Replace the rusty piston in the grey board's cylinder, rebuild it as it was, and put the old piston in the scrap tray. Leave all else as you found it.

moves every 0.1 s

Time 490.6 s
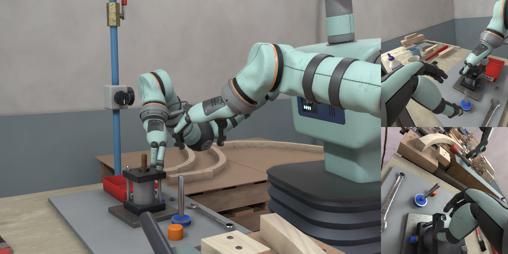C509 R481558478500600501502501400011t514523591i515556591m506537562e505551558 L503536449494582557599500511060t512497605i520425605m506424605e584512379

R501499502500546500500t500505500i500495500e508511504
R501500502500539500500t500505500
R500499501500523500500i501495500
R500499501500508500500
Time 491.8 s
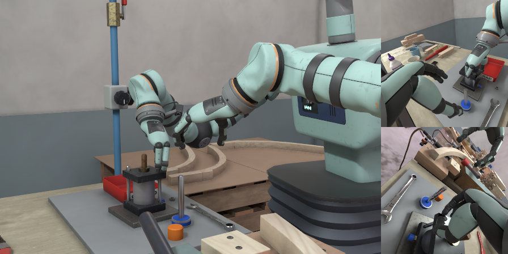C509 R482558478500600500531500405002t517528590i516547590m506537557e503549556 L503536450494582557599500511060t512497605i520425605m506424605e584512379

R499498500500476500500t499502499i500499500m500500501
R499498500500491500500t498499500i500501500
Rt498498500i500503500m500500502
Rt498497500i500503500
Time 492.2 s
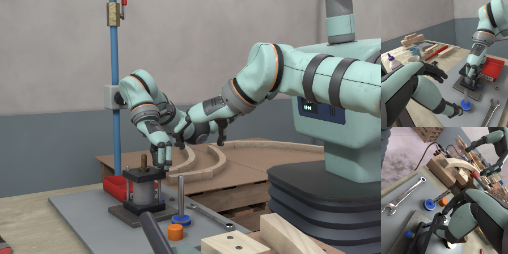C509 R482558478500600500545500411003t518527590i516548590m506537559e501546554 L503536450494582557599500511060t512497605i520425605m506424605e584512379

Rt498497500i500504500
Rt498496500i500504500
Rt498497500
hold
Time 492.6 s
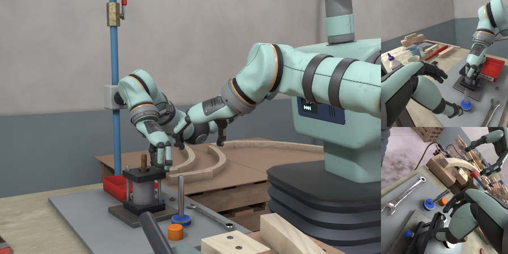C509 R482558478500600500545500411010t515522590i516553590m506537559e501546554 L503536449494582557599500511060t512497605i520425605m506424605e584512379

Rt499500500i499502501m500500501
Rt500501500i499502501m500500502
Ri499502501
Rt499501500m499500502
R501498501500503500500
R500498501500515500500i500501500e505508503
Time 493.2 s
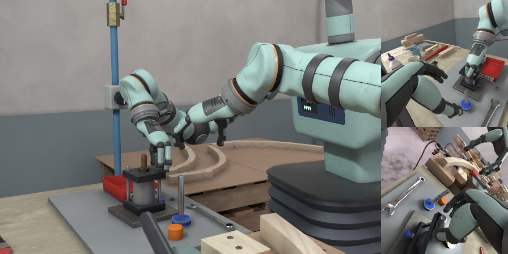C509 R482558478500600500543500410010t515523590i515555591m505537562e501546554 L503536449494582557599500511060t512497605i520425605m506424605e584512379

R500498502500528500500
R500497502500538500500t500500501
R499498502500542500500t500502501i500497500e508513509
R499499501500540500500t500505500i500495500
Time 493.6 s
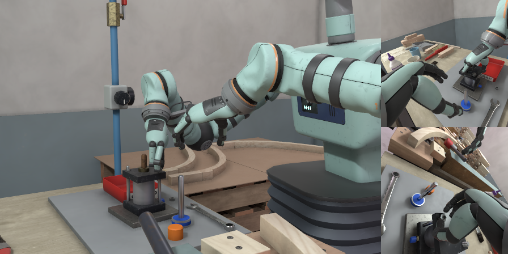C509 R481558478500600500484500401009t514524591i515555592m505537562e504551559 L503536450494582557599500511060t512497605i520425605m506424605e584512379

R499500501500534500500
R500500501500520500500i500495500
Rt500497500i500495500
Ri500495500
